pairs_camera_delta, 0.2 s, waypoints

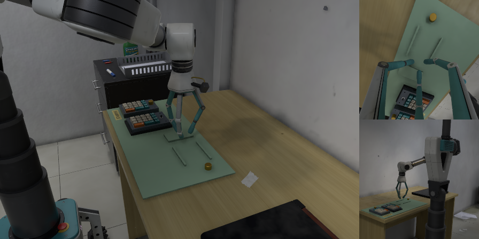R 11 38 923, 2 88 48, -95 16 -25, 31, tips 0 -22 200, 19 11 200, -19 11 199. Base. Camera 528, -2 -88 -47

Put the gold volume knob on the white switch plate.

position x=+37 y=+29 z=-53 rotation rx=-0.4 ry=-2.1 rz=-1.5 thumb thumb_x=+0 thumb_y=+1 thumb_z=+0 index index_x=+0 index_y=+0 index_z=+0 middle middle_x=+0 middle_y=+0 middle_z=+0 | base forward=+0 left=+0 turn_left=+0.0
